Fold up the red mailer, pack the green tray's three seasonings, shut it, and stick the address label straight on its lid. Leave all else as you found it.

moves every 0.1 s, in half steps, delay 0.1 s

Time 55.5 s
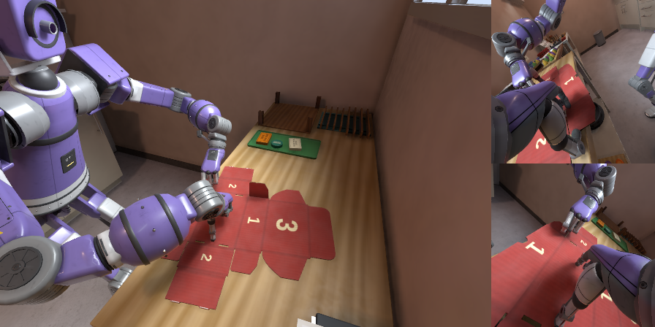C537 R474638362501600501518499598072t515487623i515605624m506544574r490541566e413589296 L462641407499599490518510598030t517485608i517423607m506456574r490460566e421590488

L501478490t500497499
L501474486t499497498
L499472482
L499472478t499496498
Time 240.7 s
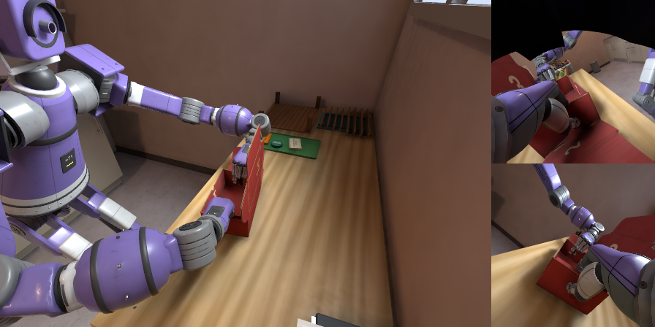C537 R478628353508593536519463591000t516540622i516558624m507545563r490543556e406586287 L486633403477594475532532589000t517458623i516447625m506455562r490457556e441591459

R505508509472500506500t502518492i504480491
R505510509468500508500t501516494i503483493 L498524505
R504518507472500506500t501514495i502485494e525470509
R501524506482498505500t500513495i500486494
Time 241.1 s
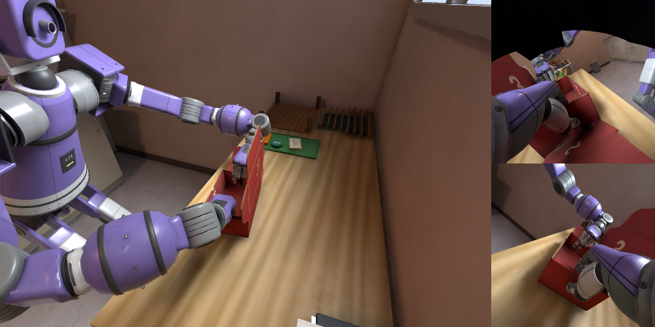C537 R479629353504598519521480596000t516539622i517558624m507545563r490543556e409581288 L486633403477594475532532589000t517458623i516447625m506455563r490457556e441590459

R502528504t500512496i502487495
R501532502t501511496i502488495
R501534502 L498526505
R501534502t501511496i502489496
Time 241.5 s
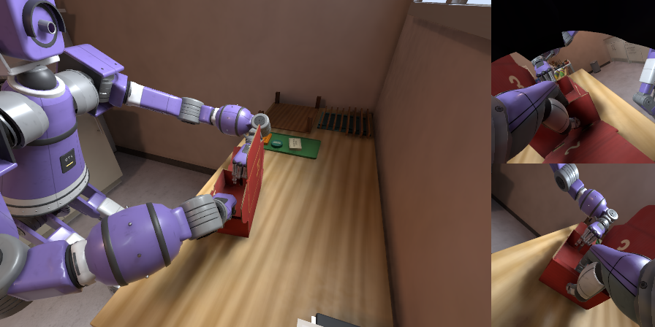C537 R479629353504599515520485597000t516539622i516557624m507545562r490543556e411579288 L486633403477594475532532589000t516458623i516447625m506455563r490457555e441590459

Ri502490496
hold
hold
Rt501511497
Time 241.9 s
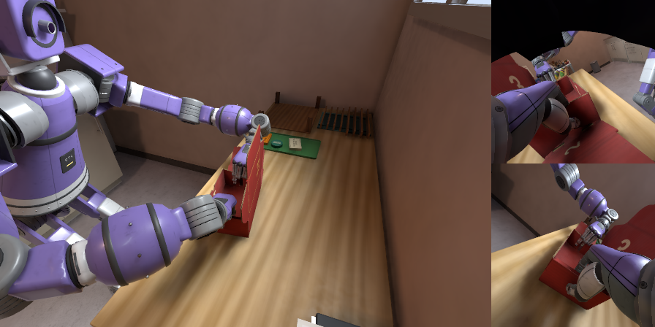C537 R479630353504599515520485597000t516538622i517557623m507546561r490543556e411579288 L486633403477594475532532589000t516458623i516447625m506455563r490457555e441591459

hold
Rt501510497i501492497
R502520499t500505499i500496499m500500501
R503504501t500500499i500501500 L498524505
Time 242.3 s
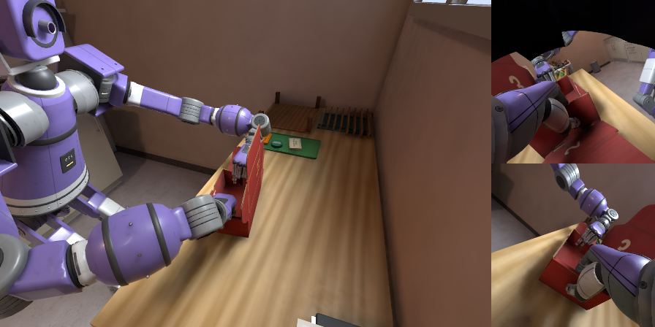C537 R479630353504599515520485597000t516537623i517557623m507546561r490543556e411579288 L486633403477594475532532589000t516458623i516447625m506455562r490457555e441591459

R504494500t500499500i500501500
R505488502t500498500i500501500
R503482501t500498500i500502500
R503476501t500497500i500504500
